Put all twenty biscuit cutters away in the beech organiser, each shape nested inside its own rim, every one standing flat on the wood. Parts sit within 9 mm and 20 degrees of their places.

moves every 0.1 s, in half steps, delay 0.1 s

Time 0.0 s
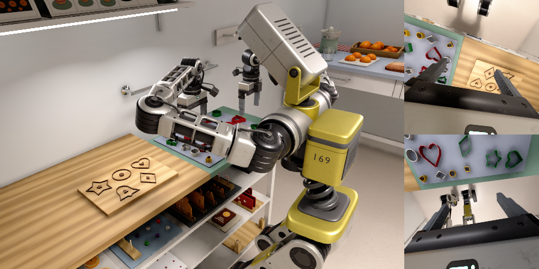C528 R549635557501600500561500579110e614591585 L491628506500600500439500420110e468585439

hold
B498500495
B493500484
B486500468
B480501454
R504500500 L504498502 B474501442
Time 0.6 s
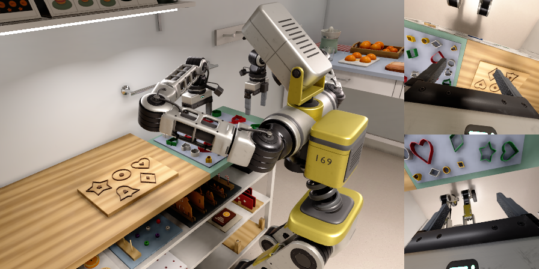C528 R558635556501600500566499575110e622591582 L497628510500600500434500425110e469585443

B471502434
B470502430
B470502431
B472502435
B475502443
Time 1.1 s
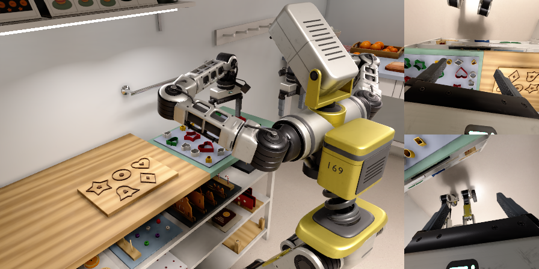C528 R594635548501600500583500556110e661591558 L524628518500600500418500443110e479585460

B481501455
B487500469
R498500502 L496502500 B494500485
B499500491
R496500500 B501500484
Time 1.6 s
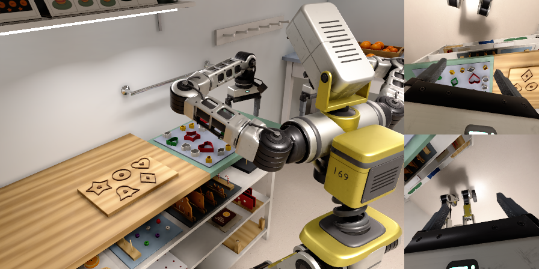C528 R611635540500600500589500545110e682591538 L537628520500600500411500454110e487585469

B500500468
R504500500 B499500452
L504498500 B499500440
B500500433
B500500430
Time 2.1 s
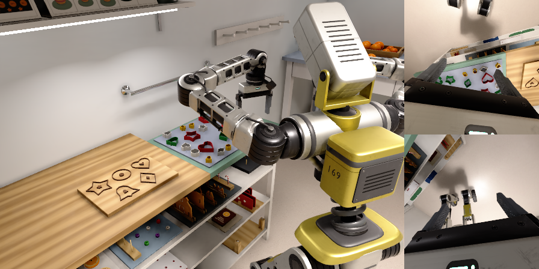C528 R627635537501600499595500530110e694591526 L550628529500600500405500469110e492585484

B500500431
L500500500 B500500436
B500500444
B500500455
B500500469
